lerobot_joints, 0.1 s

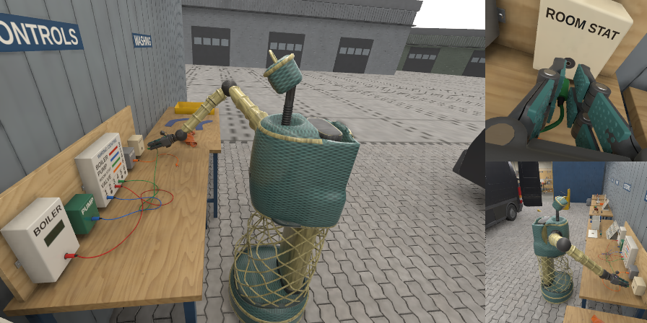R joints 135 54 9 105 -26 28 146, 864 -516 82, 93 5 -37, 6 -100 1, 13. Torso joints 602. Base. Camera 321 960 753, -7 -88 -47, -100 5 6
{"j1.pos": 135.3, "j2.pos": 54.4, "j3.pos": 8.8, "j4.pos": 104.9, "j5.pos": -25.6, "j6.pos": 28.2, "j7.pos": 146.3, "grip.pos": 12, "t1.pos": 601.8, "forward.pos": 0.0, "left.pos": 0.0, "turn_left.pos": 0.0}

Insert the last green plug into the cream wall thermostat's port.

{"j1.pos": 133.7, "j2.pos": 53.7, "j3.pos": 10.1, "j4.pos": 103.1, "j5.pos": -25.8, "j6.pos": 27.6, "j7.pos": 147.2, "grip.pos": 0, "t1.pos": 602.7, "forward.pos": 0.1, "left.pos": 0.0, "turn_left.pos": 0.0}
